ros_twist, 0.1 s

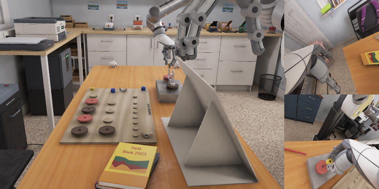R 347 -610 149, 0 0 -100, -43 90 0, 14, tips 16 35 134, 26 66 136, 7 65 135, -11 45 64. L 638 284 388, 0 0 -100, -100 0 0, 104, tips 9 10 133, 25 -112 135, 6 -113 135, -11 -113 131. Base. Camera 864 626 453, -27 -90 -34, -96 28 2

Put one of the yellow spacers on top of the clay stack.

right_twist: {linear: {x: 0.000, y: 0.000, z: 0.000}, angular: {x: 0.00, y: 0.00, z: 0.00}}
right_gripper: {position: 0.000}
right_thumb: {thumb_x: 0.000, thumb_y: 0.000, thumb_z: 0.000}
right_index: {index_x: 0.000, index_y: 0.000, index_z: 0.000}
right_middle: {middle_x: 0.000, middle_y: 0.000, middle_z: 0.000}
right_ring: {ring_x: 0.000, ring_y: 0.000, ring_z: 0.000}
left_twist: {linear: {x: 0.000, y: 0.000, z: 0.000}, angular: {x: 0.00, y: 0.00, z: 0.00}}
left_gripper: {position: 0.104}
left_thumb: {thumb_x: 0.000, thumb_y: 0.000, thumb_z: 0.000}
left_index: {index_x: 0.000, index_y: 0.000, index_z: 0.000}
left_middle: {middle_x: 0.000, middle_y: 0.000, middle_z: 0.000}
left_ring: {ring_x: 0.000, ring_y: 0.000, ring_z: 0.000}
cmd_vel: {linear: {x: 0.000, y: 0.000}, angular: {z: 0.00}}
